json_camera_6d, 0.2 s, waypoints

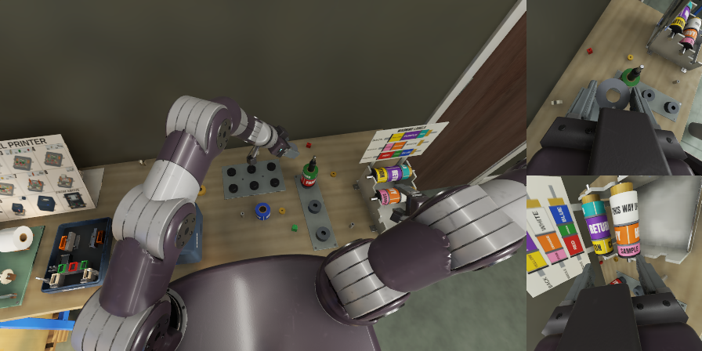R 438 76 819, -6 -31 95, 11 94 32, 74. L 89 -96 864, 58 14 80, 46 75 -47, 59. Base. Camera 906, 0 -53 -85
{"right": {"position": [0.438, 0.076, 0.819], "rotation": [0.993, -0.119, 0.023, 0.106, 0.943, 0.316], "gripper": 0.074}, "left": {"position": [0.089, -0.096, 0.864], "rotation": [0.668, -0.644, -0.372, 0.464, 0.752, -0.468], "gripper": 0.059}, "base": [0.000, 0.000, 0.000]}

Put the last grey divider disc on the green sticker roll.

{"right": {"position": [0.438, 0.076, 0.818], "rotation": [0.993, -0.120, 0.024, 0.106, 0.942, 0.318], "gripper": 0.074}, "left": {"position": [0.140, -0.090, 0.858], "rotation": [0.680, -0.625, -0.384, 0.433, 0.765, -0.477], "gripper": 0.053}, "base": [0.000, 0.000, 0.000]}
